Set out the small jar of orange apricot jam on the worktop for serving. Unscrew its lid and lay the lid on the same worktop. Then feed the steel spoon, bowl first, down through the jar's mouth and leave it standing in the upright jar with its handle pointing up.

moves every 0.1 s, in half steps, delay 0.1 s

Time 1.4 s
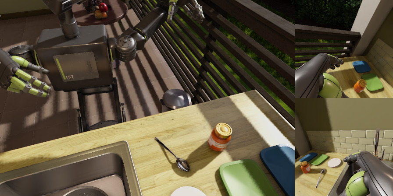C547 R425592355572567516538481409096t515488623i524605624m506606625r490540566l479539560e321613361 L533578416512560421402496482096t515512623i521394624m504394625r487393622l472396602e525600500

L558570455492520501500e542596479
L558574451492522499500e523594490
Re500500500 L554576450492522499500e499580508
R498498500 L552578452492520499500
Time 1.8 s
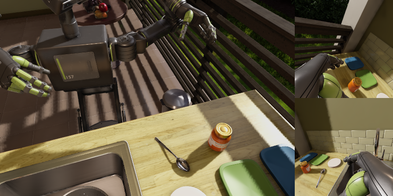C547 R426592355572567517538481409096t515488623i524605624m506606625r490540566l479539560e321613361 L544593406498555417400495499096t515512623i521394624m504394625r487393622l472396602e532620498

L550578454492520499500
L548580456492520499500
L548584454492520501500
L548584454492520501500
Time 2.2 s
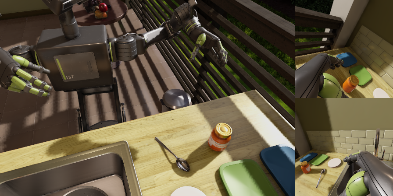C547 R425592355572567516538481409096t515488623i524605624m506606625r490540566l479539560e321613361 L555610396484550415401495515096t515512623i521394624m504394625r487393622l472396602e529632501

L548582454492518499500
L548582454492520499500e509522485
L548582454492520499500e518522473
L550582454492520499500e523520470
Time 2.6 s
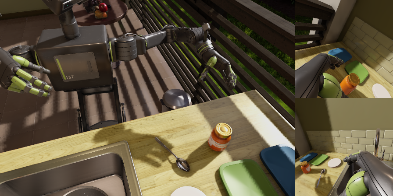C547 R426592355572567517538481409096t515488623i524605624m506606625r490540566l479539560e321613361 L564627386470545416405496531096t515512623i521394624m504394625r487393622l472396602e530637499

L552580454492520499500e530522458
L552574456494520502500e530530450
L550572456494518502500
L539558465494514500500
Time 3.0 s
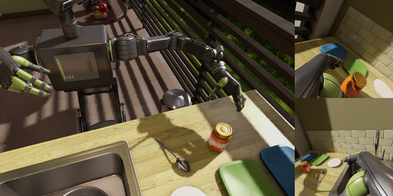C547 R426592355572567517538481409096t515488623i524605624m506606625r490540566l479539560e321613361 L574645376457540419411498546096t515512623i521394624m504394625r487393622l472396602e536643490

L526538478496508498500
L511518489498504498500
hold
L498498500500500500500
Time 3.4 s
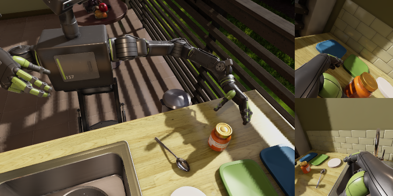C547 R426592355572567517538481409096t515488623i524605624m506606625r490540566l479539560e321613361 L581654370451538421415500553096t515512623i521394624m504394625r487393622l472396602e539648482

hold
hold
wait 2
L498496502
hold
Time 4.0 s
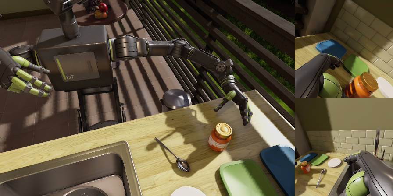C547 R426592355572567517538481409096t515488623i524605624m506606625r490540566l479539560e321613361 L581654370451537421415500553096t515512623i521394624m504394625r487393622l472396602e540648482

hold
L496498498
L491502491
L483508483
L473518468
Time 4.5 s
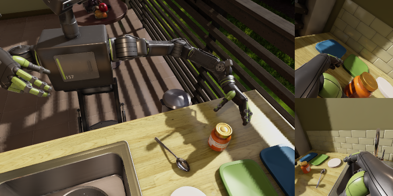C547 R426592355572567517538481409096t515488623i524605624m506606625r490540566l479539560e321613361 L580654369451537421415500553096t515512623i521394624m504394625r487393622l472396602e540647482

L464528455
L460528447
L462526447t500496501i500505501m500505500r500505500l500503502
L468522453t500490503i500505502m500503501
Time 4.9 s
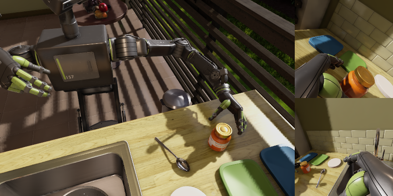C547 R426592355572567517538481409096t515488623i524605624m506606625r490540566l479539560e321613361 L573660361451537422415500553096t515512623i521394624m504394625r487393622l472396602e542645479

L475516462t500496501i500503501m500504500
L480510472
L484508481
L489504489
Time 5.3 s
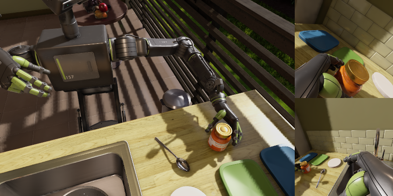C547 R426592355572567517538481409096t515488623i524605624m506606625r490540566l479539560e321613361 L568664352451537421415500553093t515506625i521398626m504398626r488398622l472399604e545641474

hold
hold
Lt500495500i500504500m500505500r500505500l500504502
hold
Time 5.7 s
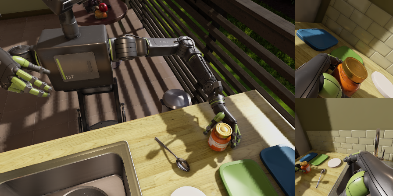C547 R426592355572567517538481409096t515488623i524605624m506606625r490540566l479539560e321613361 L567665351451537422415500553094t515507624i521399626m504399625r488398622l472399604e546640473

Lt500495500i500504500m500505500r500505500
Lt500496500i500503500m500505500r500505500l500502501
Lt500495500i500504500m500505500r500505500l500502501
Lt500495500m500505500r500505500l501502501
Lt500495500i500503500m500505500r500505500l501504502
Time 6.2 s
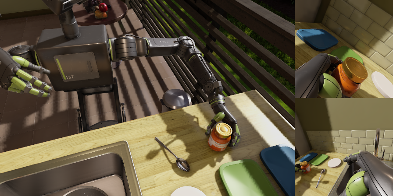C547 R426592355572567517538481409096t515488623i524605624m506606625r490540566l479539560e321613361 L567665351451537422415500553079t515500625i521405626m504407625r488406622l472403606e546640473

Lt500496500i500503500m500505500r500505500l501504502
Lt500496500i500503500m500505500r500505500l500504502
Lt500496500i500503500m500505500r500505500l500504501
Lt500501500i500503500m500505500r499500500l500505501
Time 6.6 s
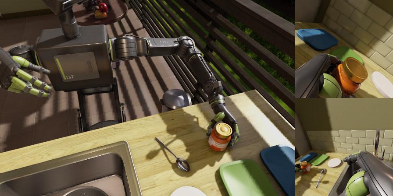C547 R426592355572567517538481409096t515488623i524605624m506606625r490540566l479539560e321613361 L567665351451537421415500553069t515495624i521409626m504412625r488411621l473408608e546640473

Li500503500m500499500r500499500l500506500
Li500503500m500499500l500506500
Li500503500l500505500
Li500503500l500506500
Li500503500l500506500
Li500503500l500505500
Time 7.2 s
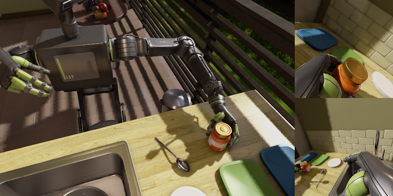C547 R426592355572567517538481409096t515488623i524605624m506606625r490540566l479539560e321613361 L567665351451537421415500553068t515496624i521414626m504413625r488411621l473419609e546640473

Li500503500l500499500
Li500504500l500499500
Lt500491501i500502500m500502500r500501500l500496500
Lt501473498i500511499m500507499r500503500
Lt502457493i500520497m500511498r500505500
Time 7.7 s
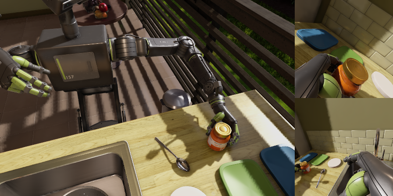C547 R426592355572567517538481409096t515488623i524605624m506606625r490540566l479539560e321613361 L567665351451537421415500553067t515497624i521416626m504413625r488411621l473420609e546640473

Lt503455490i499525496m500513498r500506500
Lt503456489i499528495m500515497r500507500l500503500
Lm500516497
hold
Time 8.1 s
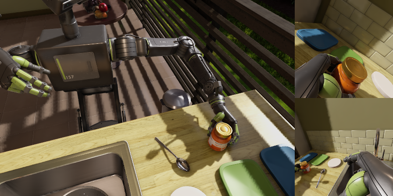C547 R426592355572567517538481409096t515488623i524605624m506606625r490540566l479539560e321613361 L567665351451537421415500553061t515491625i521416626m504414625r487412622l473418609e546640473

Lr501507500l500503500
R498500500t500505501i500493501m500495500 L498496500
R500502500500504502500i500492501 L500488500
R504506502500510506500m500495500 L498478500500502500500l500501500
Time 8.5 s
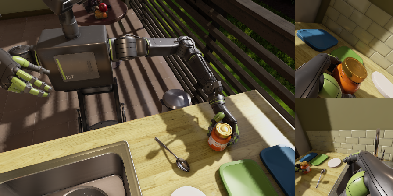C547 R426592355572567516538481409096t515490624i524601625m506604625r490540566l479539560e321613361 L567665351451538422415500553061t516492624i520416626m504415625r487413622l472419609e546640473

R509512507501520512500t500505500m500495500 L492466499500506500500
R513518509501528516500t500506501i500498500m500498500l500500499 L482460501500510500500
R517522509499532518500t500515502i500493501m500494500r500501498l500500498 L462466503500516500500
R517522507499534518500t500501500i500501500m500498500r500501500l500500499 L441480505500520500500
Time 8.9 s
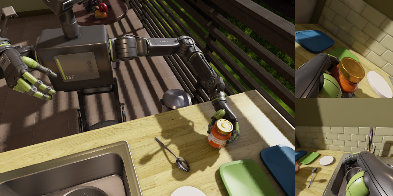C547 R429596355567574505524485404086t515497624i524596625m506599625r490540566l479539560e325607360 L565659350446538424418500558058t516490624i520418625m504416625r487414622l472419609e546639473

R519524508500534520500i500502500 L419488505498526500500e491524507
R519524508502534520500t500493499r500500501l500500501 L405492506498530500500e492526505
R519524508503534518500e570436502 L397494506500532500500e494520502
R519526508505534518500e563426515 L397496506500532500500
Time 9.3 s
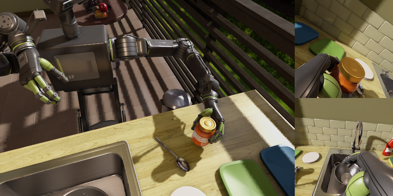C547 R433602356555583491501488401085t515497624i524597626m506597625r490541566l479539559e338595358 L546658352432537436431500573059t516490624i520418625m504416625r488414622l472419609e545643474

R520526506507534519500e562420527 L397494506500532500500
R522526506507534519500e563420535 L397494506500534500500t501458489r500507499l502502501e509484489
R522528506507534519500e567424540 L395494505500534498500e515466483
R520530506509534517500e571432544 L395496505500532498500e516462477
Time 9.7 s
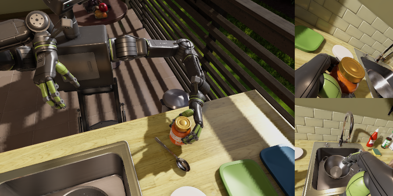C547 R438608357540590482478491403086t515496624i524597626m506597625r490540566l478539560e351579363 L524658353419537455451500587059t515490624i520418625m504416625r487414622l472418609e545643473

R520530506511534517500e571442544 L395496505500532500500e517464469
R520530504513534515500e574450546 L395496505500532500500e519460461
R522532504513534515500e577462540 L395496503500532500500e520454451
R522532504513534513500e580478533 L397496504500530500500e519452441
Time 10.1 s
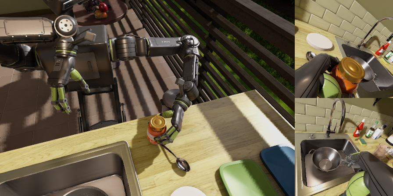C547 R442616357524595482454495411086t515496624i524597626m506597625r490540566l478539560e365566372 L501658355411537475473500596059t515490624i520418625m503416625r487414621l473418609e549634466

R520534502513532513500e577496518 L399498504500528500500e515454437
R520534502515532513500 L399500504500528500500
R520536502515534511500 L401500504500526500500
R520538502515534509500e569538486 L403502504500524500500
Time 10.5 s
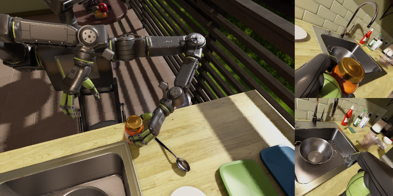C547 R447624358510599488434498425086t515496624i524597626m506597625r490540566l478539560e382564376 L480658357407537495495500600059t515490624i520418625m503416625r487414621l473418609e553625452

R520536504515532509500e564550477 L405504504500522500500
R518532503515528509500e556546482 L409506505500522498500
R512524503511522507500e531526494 L419504505498518498500e493516437
R506514502506514504500e528518498 L435502505498514500500l500502500e492522451
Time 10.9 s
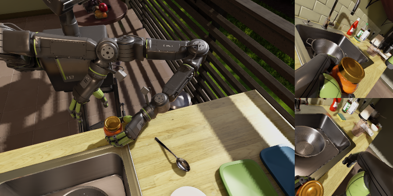C547 R451632358501600498419500442086t515496624i524597626m506597625r490540566l478539560e395573373 L460660358408538511512500599059t515490624i520418625m503416625r487414621l473418609e552623436

R502506504502508502500 L455500504500510500500e494516469
L474496504
L486496503500502500500
hold
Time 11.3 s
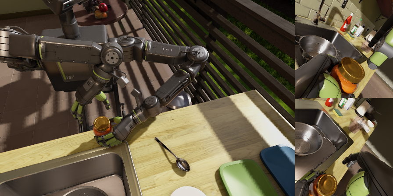C547 R452633359500600500416500446086t515496624i524597626m506597625r490540566l478539560e398575372 L452661359409537516518500598059t515490624i520418625m503416625r487414621l472418609e551626428

hold
hold
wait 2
R494496503
hold
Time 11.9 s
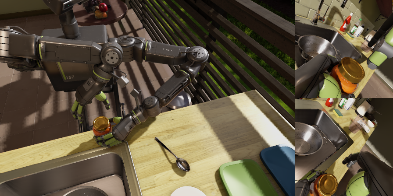C547 R452633359500600500416500446086t515496624i524597626m506597625r490540566l478539560e398575372 L451661359408537517518500598059t515490624i520418625m503416625r487414621l472418609e551626427

hold
hold
R504508500500496500500t500502500m500499500
R510518499500490500500t500510501i500496500m500495500r500500498l500500499
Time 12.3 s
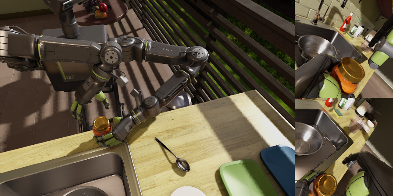C547 R451633359500600500416500446086t515496624i524597626m506597625r490540566l478539560e398575372 L451661359408537517518500598059t515490624i520418625m503416625r487414621l472418609e551626427

R512532499500488500500t500505500r500499500l501500500e513526485
R512542499500488500500t500503500i500496500e512538477
R508544501t500504500i500498500m500496500r500500501e512536481
R502538502500496498500t501521499i499490500m500489499r500501498l500500498
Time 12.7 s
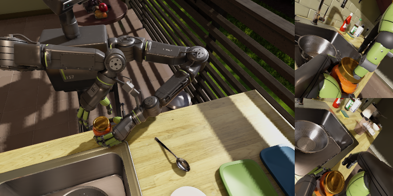C547 R455641358500600500421500439075t515502625i524593626m506592625r490540566l479539559e400580370 L452661359408537516518500598059t515490624i520418625m503416625r487414621l472418609e551626427

R498530502t500505500i500498500m500497500r500501500l499500500
R496524502t500495499i500501499m500503500l500500501e505522486
R496514502t500489499r500500501l500500501e505518490
Ri500502500e504510496
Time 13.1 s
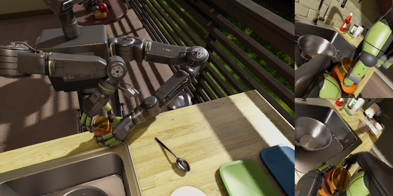C547 R455647358500600500421500438068t515507625i523590625m506589625r490541566l478539560e401585367 L451661359409537517518500598059t515490624i520418625m503416625r487414621l472418609e551626427

Rt500497500
Rt500507500i500493500m500495500
Rt500507500i500495500
Rt500506500i500495500m500495500
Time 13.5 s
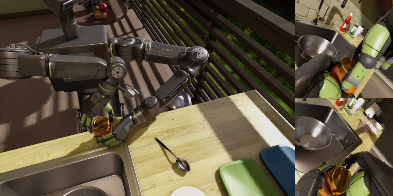C547 R455648358500600500421500438069t515505624i523588625m506589625r490540566l478539559e401586366 L451661359408537517518500598059t515490624i520418625m503416625r487414621l472418609e551626427

Rt500505500i500495500m500495500
Rt500505500m500495500
Rt500505500i500495500m500495500
Rt500499500i500495500m500495500
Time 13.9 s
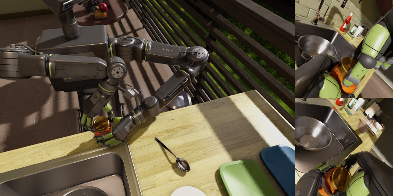C547 R455648358500600500421500438058t515510624i523582625m506583625r490540566l478539559e401586366 L451661359408537517518500598059t515490624i520418625m503416625r487414621l472418609e551626427

Rt500499500i501500500m500495500
Rt500509500i500497500m500497500
Rt502528496i499489499m500491498r500500498l501500498
Rt503542490i498480497m500483495r500500497
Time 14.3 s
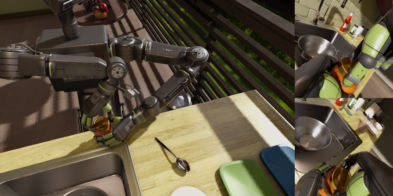C547 R455648358500600500421500438055t515510624i524581625m506580626r490540566l478539559e401586366 L451661359408537517518500598059t514490624i520418625m503416625r487414621l472418609e551626427

Rt504545487i498478496m500480494l501500497
Rt504545486i498476495m500478493r500500497
Rm500478493r500500497l500500498
Ri498476495l500500498
Rr500500497l500500498
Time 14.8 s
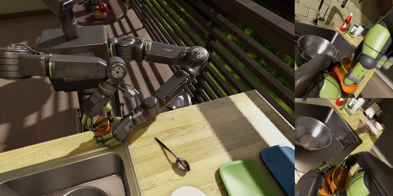C547 R455648358500600500421500438052t515513624i524580625m506580625r490540561l479539556e401586366 L451661359409537517518500598059t515490624i520418625m503416625r487414621l472418609e551626427

hold
R496498502500498500500r500501497l500501498
R496498502500478500500
R498498502500454500500
R496498500500428500500r499501498l500501498
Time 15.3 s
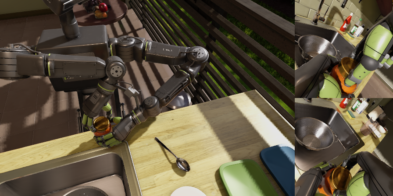C547 R455648358500600501429501430052t515513624i524580625m506580625r490541558l479540553e400585366 L451661359408537516518500598059t515490624i520418625m503416625r487414621l472418609e551626427

R496498500500408500500
R496498502500398500500 L498496502
R498498502500396500500
R498498502500396500500r500502499l500501500 L500496502500500498500
